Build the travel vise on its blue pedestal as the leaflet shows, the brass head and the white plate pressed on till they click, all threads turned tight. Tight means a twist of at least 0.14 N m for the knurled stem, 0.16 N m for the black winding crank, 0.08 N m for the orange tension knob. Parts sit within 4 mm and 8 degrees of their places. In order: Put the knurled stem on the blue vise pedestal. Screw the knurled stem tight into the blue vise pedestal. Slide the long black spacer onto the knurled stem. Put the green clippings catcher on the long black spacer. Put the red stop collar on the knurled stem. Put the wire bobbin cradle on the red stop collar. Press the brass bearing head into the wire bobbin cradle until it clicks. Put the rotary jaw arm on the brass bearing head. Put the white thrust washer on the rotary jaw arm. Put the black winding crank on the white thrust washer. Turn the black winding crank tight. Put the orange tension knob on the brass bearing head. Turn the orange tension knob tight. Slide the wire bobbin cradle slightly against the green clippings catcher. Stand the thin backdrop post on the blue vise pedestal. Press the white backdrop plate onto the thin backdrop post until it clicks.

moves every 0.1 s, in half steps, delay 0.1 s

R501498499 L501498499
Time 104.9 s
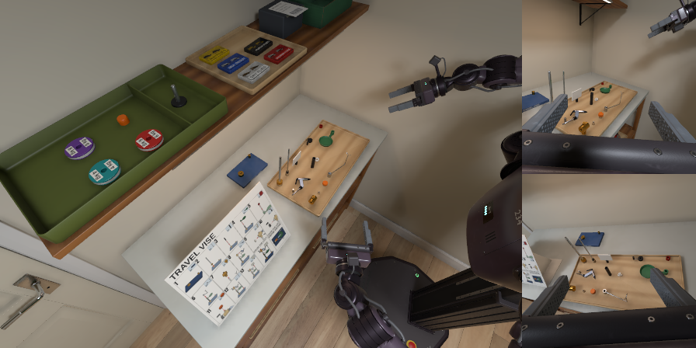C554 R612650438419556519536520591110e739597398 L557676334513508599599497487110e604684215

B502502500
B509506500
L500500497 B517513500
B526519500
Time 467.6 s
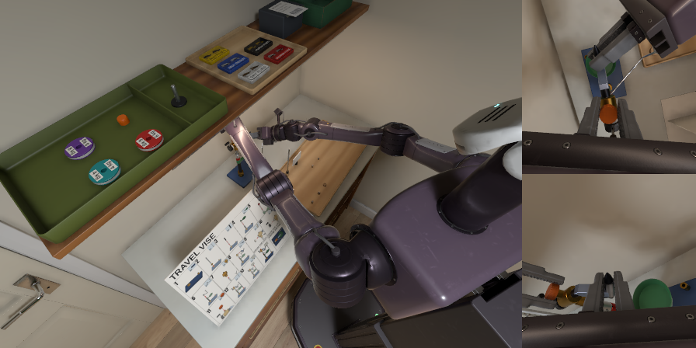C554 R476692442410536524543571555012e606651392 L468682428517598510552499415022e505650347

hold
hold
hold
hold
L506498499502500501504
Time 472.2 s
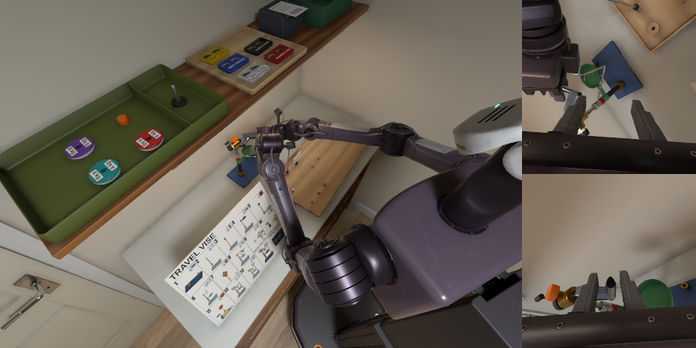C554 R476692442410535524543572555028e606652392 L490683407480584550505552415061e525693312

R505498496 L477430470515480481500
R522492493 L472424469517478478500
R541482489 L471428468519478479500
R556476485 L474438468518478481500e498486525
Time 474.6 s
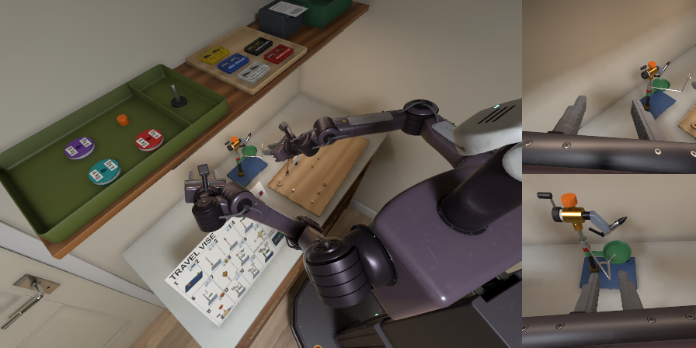C554 R498691421435562545557500582025e619636401 L448652365471542586595521522061e528684327

L471498468516478480500
L474498470515480481500
L479498474512484486500
L490496483506492492500
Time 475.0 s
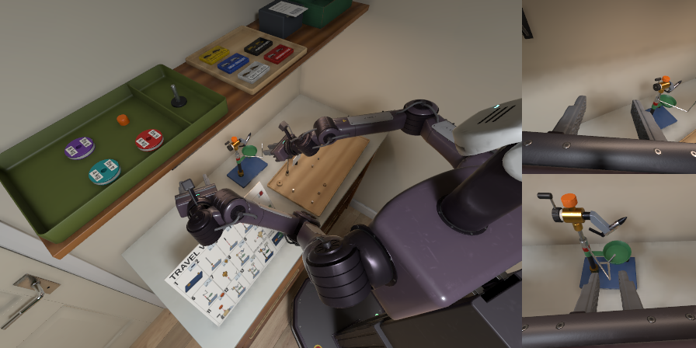C554 R498691421435562545557501582025e619636401 L442652358463535586592503539061e526682330

hold
hold
hold
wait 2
R503498499 L503498499
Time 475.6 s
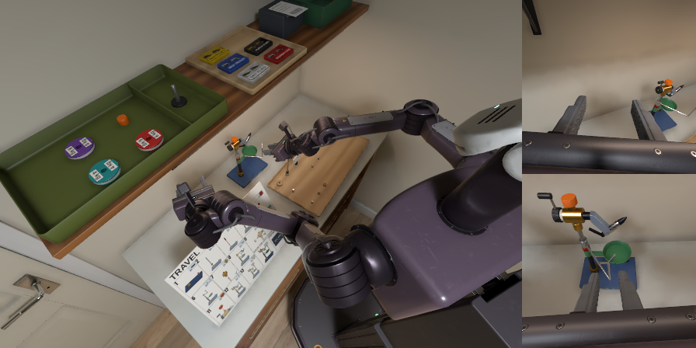C554 R498691421435562545557501582025e619636401 L441652357462535585591500541061e525682330

hold
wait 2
R495506504502500501496
R486514510502500501493 L504498498
R482518512
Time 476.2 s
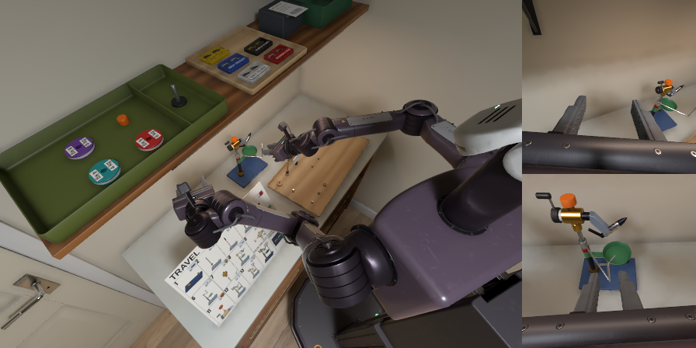C554 R497692422435561545557500582025e619636401 L441652357462535585591500541061e525681331

R482518512500500500493
R484516513
R486514510
R494508506
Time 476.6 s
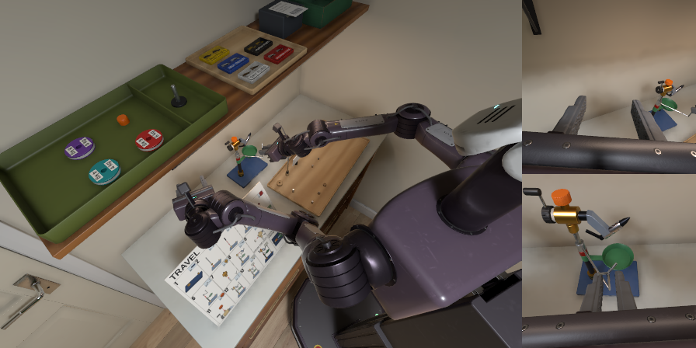C554 R492697425435561545557500582016e614638400 L440652357462535585591500541061e525682330

hold
hold
R504498498501500498484
hold
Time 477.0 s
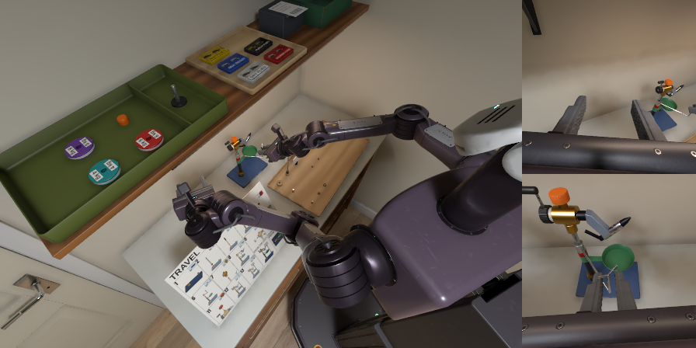C554 R492697425435561545557500582016e613638399 L441652357462535585591501541061e525682330

hold
hold
hold
hold
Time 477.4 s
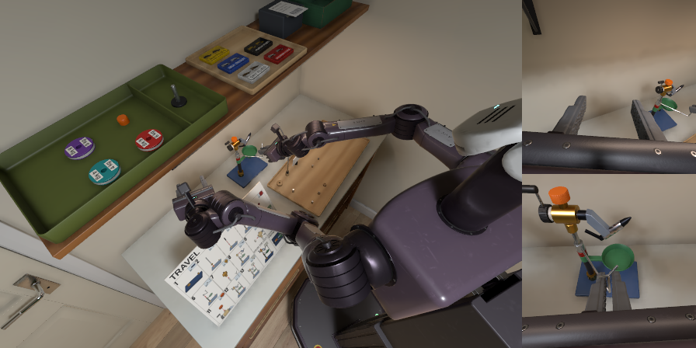C554 R492697425436562545557499582003e612638399 L441652357462535585591500541061e525682330

hold
hold
R505498503500496500500
R504498508500490500500
R504498512500486500500
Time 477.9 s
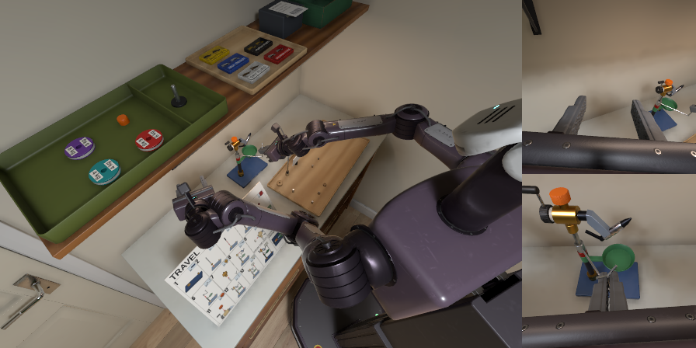C554 R492697426434562543555500584002e613638399 L441652357462535585591500541061e525682330

R504498512500486500500
R504498512502486501500
R504498512502486501500
R504498512500488500500
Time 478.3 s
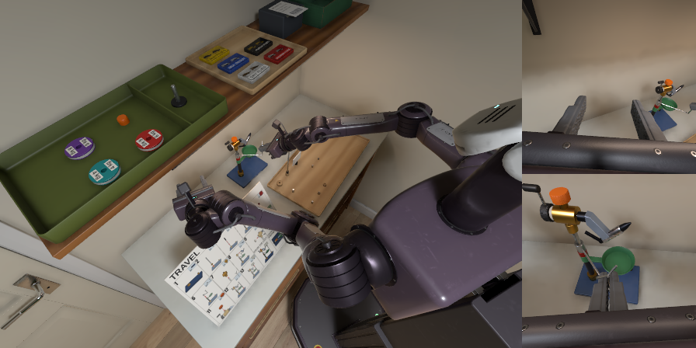C554 R492697429429561535545500589002e615637400 L441652357462535585591500541061e525682330

R502496511503488499500
R503496509503490499500
R504498508500490500500
R504498505
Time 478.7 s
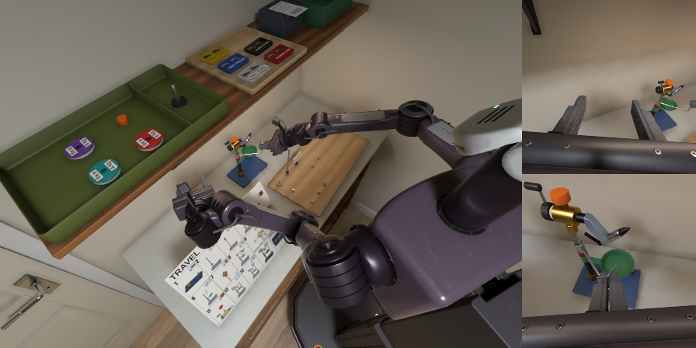C554 R491697431427561529537500593002e616636401 L440652357462535585591500541061e525682330

R504498501502500501516
hold
hold
R506498499500500500500
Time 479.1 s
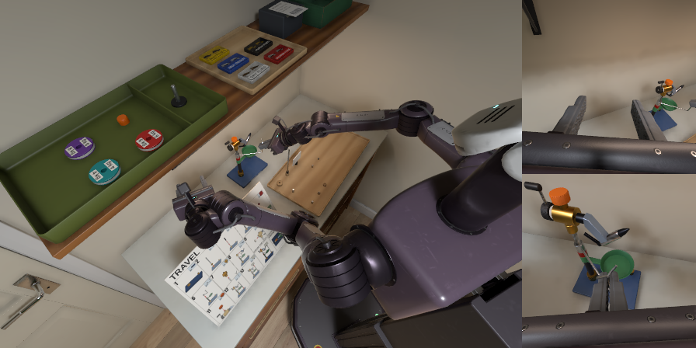C554 R491697432426561528535500593005e616636401 L440652357462535585591500541061e525682330

hold
R501496498
hold
hold
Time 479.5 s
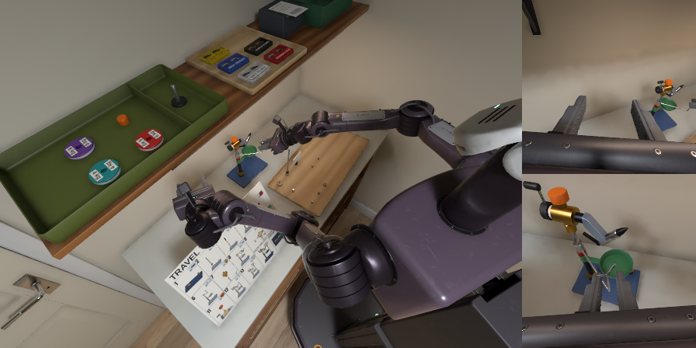C554 R491697432426561528535500593018e616636401 L441652357462535585591501541061e525682330

hold
hold
R517488492
R532476488
R548468486
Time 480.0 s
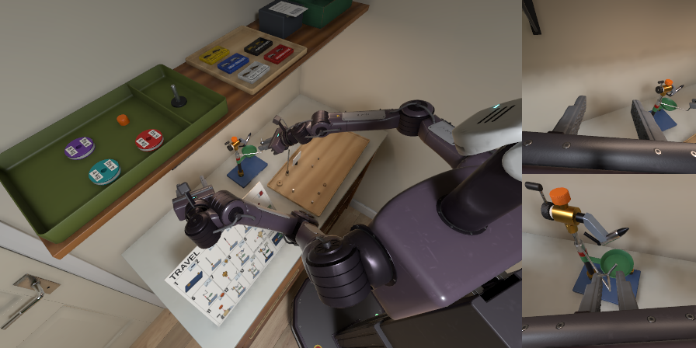C554 R492696431426561528535500594018e617636401 L440652357462535585591500541061e525682330

R563466485500500500503
R582476493500502500500
R598490498500502500504e586486505
R604496503500502500500
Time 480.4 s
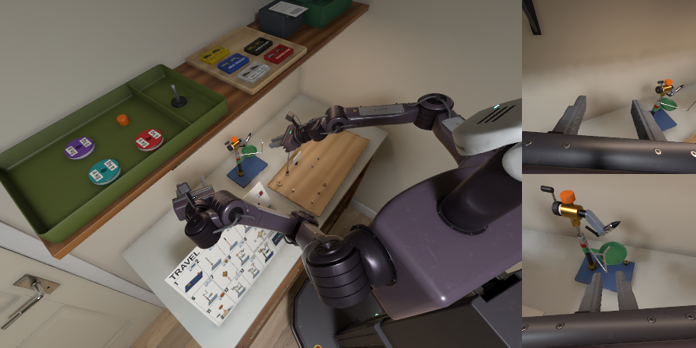C554 R506690429426561529536500593018e632632404 L441652357462535585591500541061e525682330

R606498504500502500505
R607500502500504500500
R605498501
R605498501498502499500
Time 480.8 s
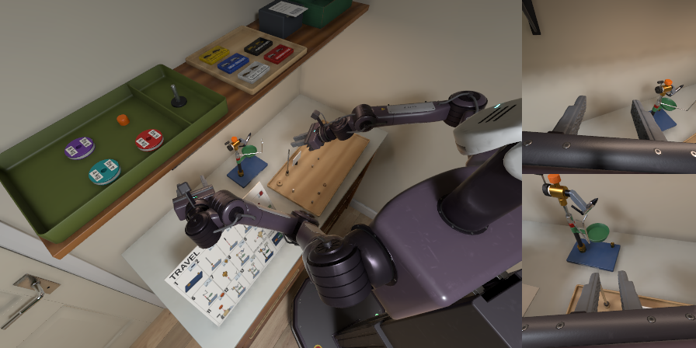C554 R529690430427561531538499592024e654630402 L441652357462535585591501541061e525681331

R604498503498502499504
R603498502500502500500
R603500502500502500500
R603502502500504500500
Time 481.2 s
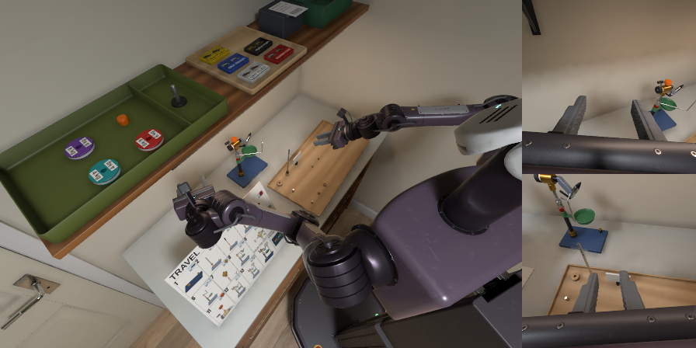C554 R552689430428561532540500592028e675629393 L441652357462535585591501541061e525681331

R603506502
R603512502498502499500
R600518502498502499500
R595524502500502500500
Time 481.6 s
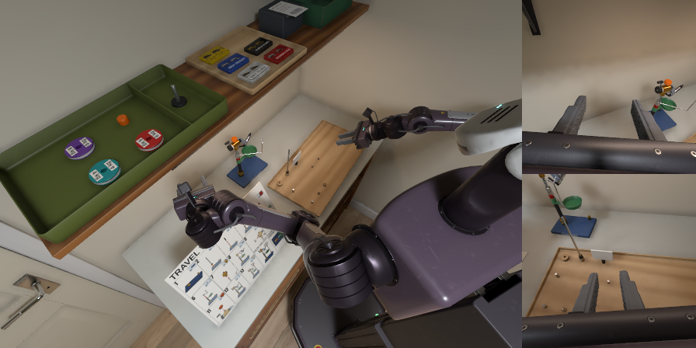C554 R575691431429562533542500591028e692628379 L441652357462535585591501541061e525681331

R587526501500502500500
R566522499500502500500
R544514499
R522506500
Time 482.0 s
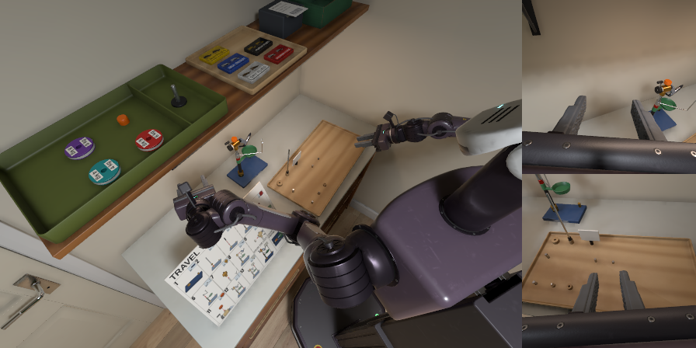C554 R594696432429562534544500590028e701626366 L441652357462535585591501541061e525681331

hold
hold
hold
hold
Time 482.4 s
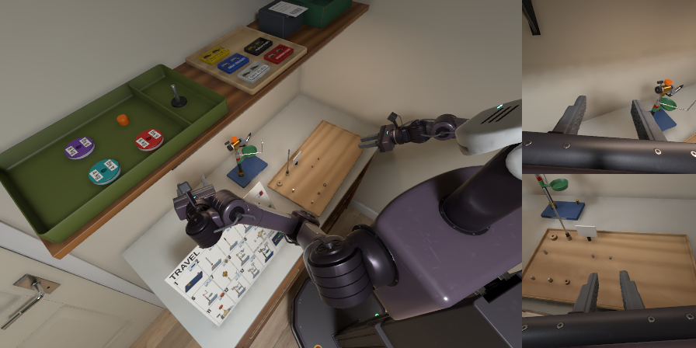C554 R597697432429562534544500590028e702626365 L441652357462535585591501541061e525681331

hold
R498498496
R496498495
hold
hold
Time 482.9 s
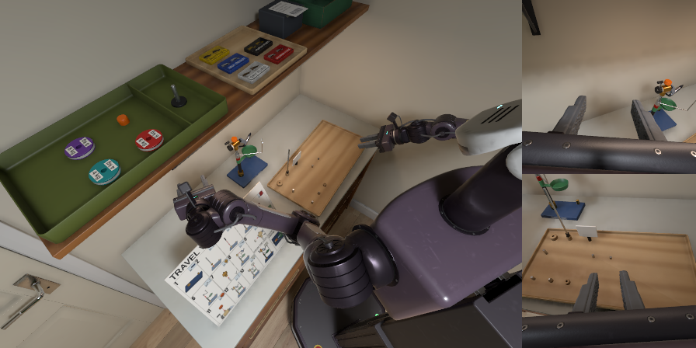C554 R597697432429562534544500590028e702626365 L441652357462535585591501541061e525681331

hold
B500499502
B500497511
B501495524
R498498499 B502492536
